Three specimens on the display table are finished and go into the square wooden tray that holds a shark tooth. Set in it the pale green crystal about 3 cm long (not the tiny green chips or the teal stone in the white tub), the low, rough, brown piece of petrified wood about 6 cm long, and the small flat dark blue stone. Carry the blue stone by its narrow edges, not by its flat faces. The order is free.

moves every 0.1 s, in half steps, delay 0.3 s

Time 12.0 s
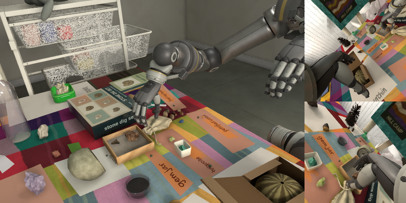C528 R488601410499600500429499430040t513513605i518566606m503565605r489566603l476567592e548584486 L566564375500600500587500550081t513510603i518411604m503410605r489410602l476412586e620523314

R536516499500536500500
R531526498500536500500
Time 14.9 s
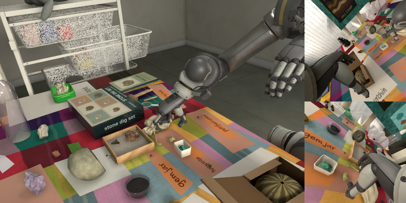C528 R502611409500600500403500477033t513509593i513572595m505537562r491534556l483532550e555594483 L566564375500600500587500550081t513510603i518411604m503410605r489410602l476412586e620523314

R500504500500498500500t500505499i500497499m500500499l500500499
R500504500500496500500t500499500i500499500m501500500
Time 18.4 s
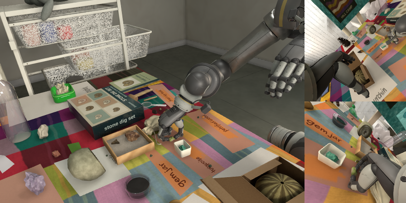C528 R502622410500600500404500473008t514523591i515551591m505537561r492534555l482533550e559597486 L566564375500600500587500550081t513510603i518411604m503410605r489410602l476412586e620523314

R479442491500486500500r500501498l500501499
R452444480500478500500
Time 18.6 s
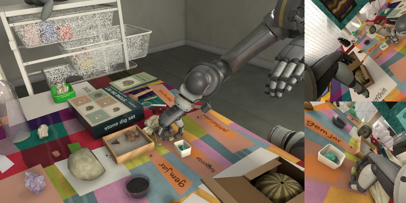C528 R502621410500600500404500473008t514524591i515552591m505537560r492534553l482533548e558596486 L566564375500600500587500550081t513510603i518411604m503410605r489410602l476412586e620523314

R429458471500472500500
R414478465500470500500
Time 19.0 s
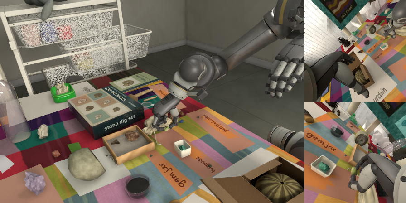C528 R497610408499600500407500464008t515524591i515551591m505537558r492534551l482534547e553591483 L566563375500600500587500550081t513510603i518411604m503410605r489410602l476412586e620523314

R435514475500480502500
R460522485500486502500
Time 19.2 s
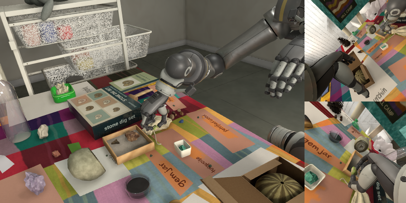C528 R487607404500600500412500453008t515524591i515551591m505537558r492535551l482534547e549587478 L566564375500600500587500550081t513510603i518411604m503410605r489410602l476412586e620523314

R481524491500492500500
R492514497500496500500
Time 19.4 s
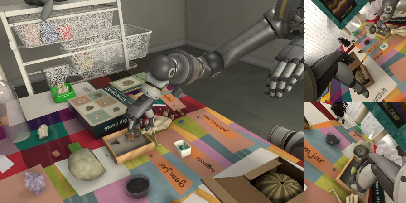C528 R479607400500600500417500444008t515524591i515551591m505537558r492535551l482534547e546584472 L566564375500600500587500550081t513510603i518411604m503410605r489410602l476412586e620523314

hold
R500500500
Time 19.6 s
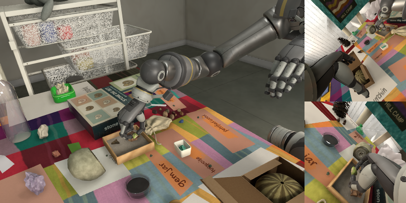C528 R474610398500600500420500440008t515524591i515551591m505537558r492535551l482534547e545582469 L566564375500600500587500550081t513510603i518411604m503410605r489410602l476412586e620523314

hold
R500506500
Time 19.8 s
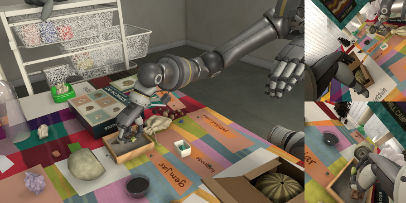C528 R473611398500600500421500438008t515524591i515551591m505537558r492535551l482534547e545582468 L566564375500600500587500550081t513510603i518411604m503410605r489410602l476412586e620523314

R500516500
R500526500
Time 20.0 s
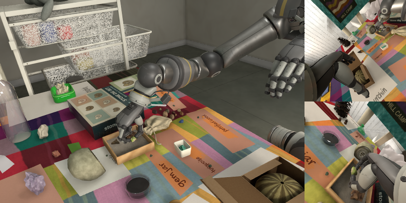C528 R473611398500600500421500438008t515524591i515551591m505537558r492535551l482534547e545582468 L566564375500600500587500550081t513510603i518411604m503410605r489410602l476412586e620523314

R500532500
R500528500
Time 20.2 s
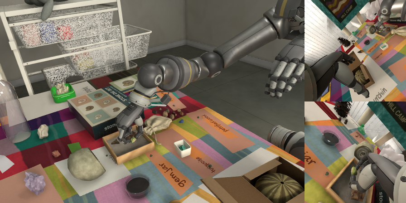C528 R473612398500600500421500438008t515524591i515551591m505537558r492535551l482534547e545582467 L566564375500600500587500550081t513510603i518411604m503410605r489410602l476412586e620523314

R502520502
R500512500
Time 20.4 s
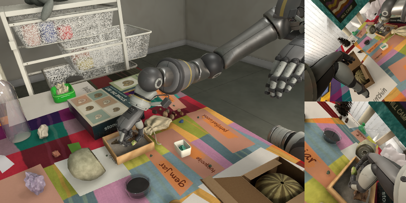C528 R473615398500600500421500438008t515524591i515551591m505537558r492535551l482534547e545583467 L566564375500600500587500550081t513510603i518411604m503410605r489410602l476412586e620523314

R500506500
hold
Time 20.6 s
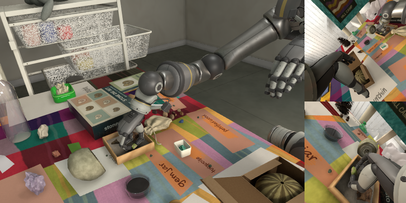C528 R473618398500600500421500438008t515524591i515551591m505537558r492535551l482534547e546584467 L566564375500600500587500550081t513510603i518411604m503410605r489410602l476412586e620523314

hold
hold
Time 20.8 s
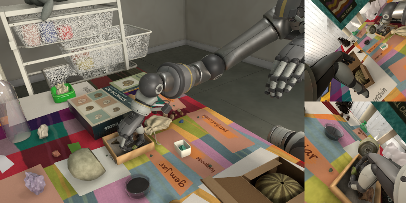C528 R473619398500600500421500438008t515524591i515551591m505537558r492535551l482534547e546585467 L566564375500600500587500550081t513510603i518411604m503410605r489410602l476412586e620523314

R500498500t500501499i500499500
Rt500501500i500499500
Rt500499500i500501500
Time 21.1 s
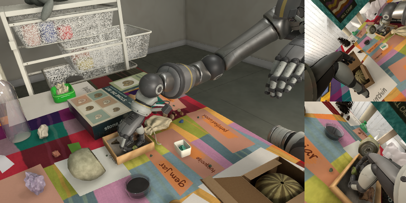C528 R473619398500600500421500438008t515524591i515551591m505537558r492535551l482534547e546585467 L566564375500600500587500550081t513510603i518411604m503410605r489410602l476412586e620523314

R500498500
Rt500498500i500501500
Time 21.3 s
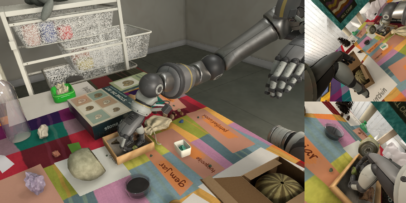C528 R473619398500600500421500438008t515524591i515552592m505537558r492535551l482534547e546585467 L566564375500600500587500550081t513510603i518411604m503410605r489410602l476412586e620523314

R500496500i500502500
R500486500t499495500i499505500
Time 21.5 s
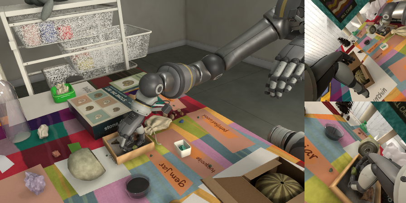C528 R473619398500600500421500438009t514523591i515552592m505537558r492535551l482534547e546585467 L566564375500600500587500550081t513510603i518411604m503410605r489410602l476412586e620523314

R500472500t499495500i499507500m500500502r500500502l500500501
R502456502498504500500t499497499m500500503l500499502e491484511
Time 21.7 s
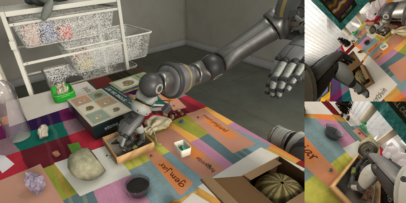C528 R473619398500600500421500438010t514522591i515553592m505537558r492535551l482534547e546585467 L566564375500600500587500550081t513510603i518411604m503410605r489410602l476412586e620523314

R505448507500512500500t500500499m500500504
R516454516500524500500r500500502l501499502
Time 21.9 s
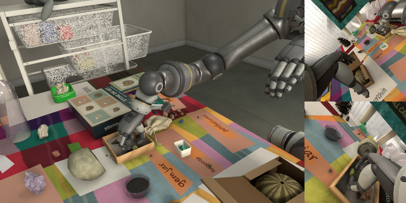C528 R473617398500600500421500438014t514520591i514555592m505537558r492535551l482534547e546584467 L566564375500600500587500550081t513510603i518411604m503410605r489410602l476412586e620523314

R527466524500534500500
R534482531500538500500m500500501r500500502
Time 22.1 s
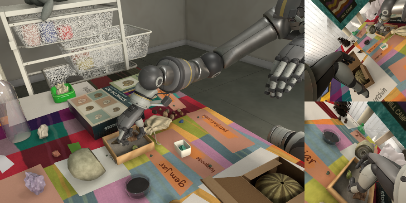C528 R473612398500600500420500440018t513518591i514559592m505537560r492534553l482533548e545583468 L566564375500600500587500550081t513510603i518411604m503410605r489410602l476412586e620523314

R536492533500538500500l500500501
R537498537500536500500
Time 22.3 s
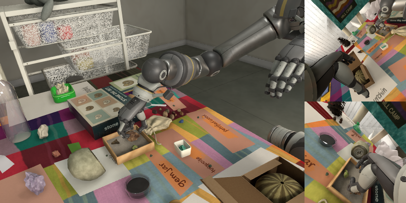C528 R475607400500600500414500449017t514518590i514560592m505537562r492534554l482533549e545582470 L566564375500600500587500550081t513510603i518411604m503410605r489410602l476412586e620523314

R539500537500536500500r500499501
R539502537500536498500
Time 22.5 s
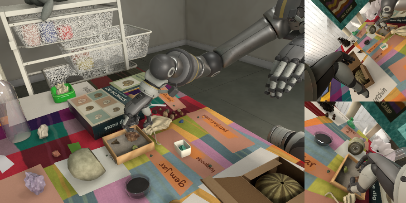C528 R479605404499600500408499462017t514518590i514560592m505537562r492534555l482533550e546584473 L566564375500600500587500550081t513510603i518411604m503410605r489410602l476412586e620523314

R540502535500538498500
R540500535500538500500
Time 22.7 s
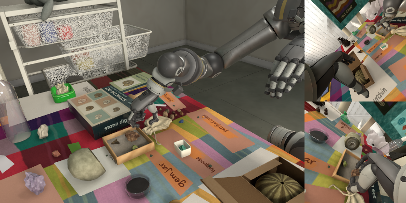C528 R483605408499600500403499475017t514519590i514560592m505537562r492534555l482533550e548586476 L566564375500600500587500550081t513510603i518411604m503410605r489410602l476412586e620523314

R540500535500536500500
R537500537500536498500
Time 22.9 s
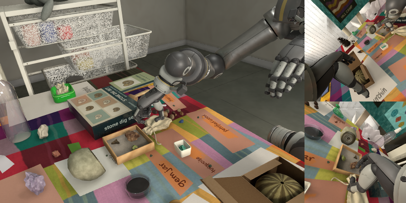C528 R488605412500600500401500489017t514519590i514560592m505537562r492534556l482533550e550588479 L566564375500600500587500550081t513510603i518411604m503410605r489410602l476412586e620523314

R537502537500538498500e511510511
R540500535502538500500
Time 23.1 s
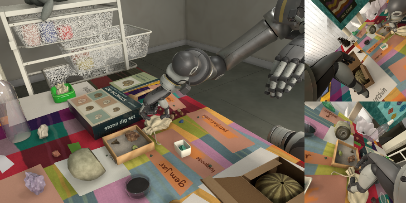C528 R492605416499600499400499503017t514519590i514560592m505537562r492533556l482533550e551590480 L566564375500600500587500550081t513510603i518411604m503410605r489410602l476412586e620523314

R538500535502536500500
R533500528500530500500e507504511
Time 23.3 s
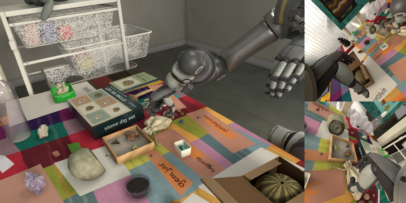C528 R496605420500600499401500517017t514519590i514560592m505537562r492533556l482533550e553592482 L566564375500600500587500550081t513510603i518411604m503410605r489410602l476412586e620523314

R526500519500522500500e472450543
R522500519500520500500e452410560
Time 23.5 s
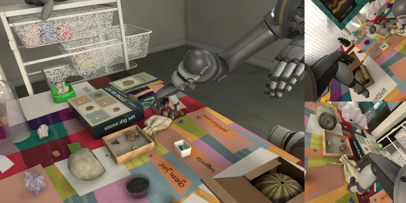C528 R500605424499600500405499531017t514519590i514560592m505537562r492533556l482533550e554593483 L566564375500600500587500550081t513510603i518411604m503410605r489410602l476412586e620523314

R526502530500526498500e452398556
R534506533500532498500e460398545
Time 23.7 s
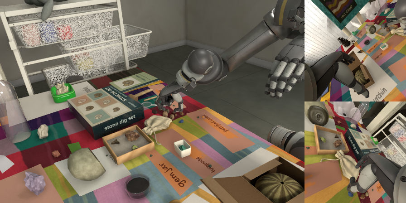C528 R504606426499600499409499540017t514519590i514560592m505537562r492533556l482533550e555594484 L566564375500600500587500550081t513510603i518411604m503410605r489410602l476412586e620523314

R532514532500536498500e472416529
R525524527498536498500e482446512
